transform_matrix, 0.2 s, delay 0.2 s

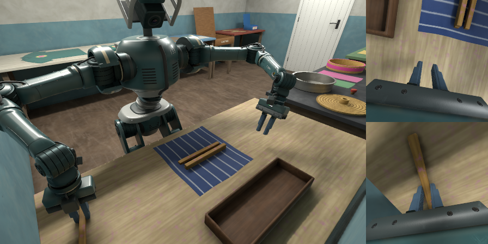R 395 -452 13, 1 0 -100, 24 97 1, 17. L 497 242 74, -1 -34 -94, -100 2 0, 23. Base. Camera 832 -419 525, -68 51 -52, 60 80 -1
right matrix: -0.970 0.241 0.006 0.395 0.241 0.970 0.004 -0.452 -0.005 0.006 -1.000 0.013; gripper: 0.017
left matrix: -0.017 -1.000 -0.010 0.497 -0.941 0.019 -0.338 0.242 0.339 0.003 -0.941 0.074; gripper: 0.023
base: 0.000 0.000 0.000

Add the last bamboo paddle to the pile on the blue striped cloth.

right matrix: -0.970 0.242 0.007 0.395 0.242 0.970 0.005 -0.452 -0.006 0.006 -1.000 0.018; gripper: 0.000
